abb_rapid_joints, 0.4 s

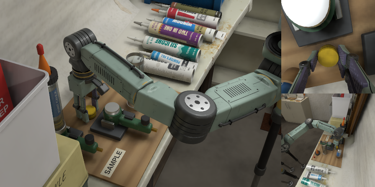R joints -39 99 85 89 -100 -95 -6, 775 -61 32, 0 0 -100, 71 71 0, 42. Torso joints 619. Base. Camera 700 813 877, -7 -74 -67, -100 9 0
MoveAbsJ [-39.1,99.4,84.7,89.3,-99.5,-95.3,-6.2], vmax, fine, tool0;
g_MoveTo 41.6;
Set_torso [618.6];
Set_base [0.0,0.0,0.0];

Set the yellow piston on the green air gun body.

MoveAbsJ [-38.9,100.5,83.2,88.5,-100.6,-96.9,-7.0], vmax, fine, tool0;
g_MoveTo 38.4;
Set_base [0.1,-0.1,0.0];
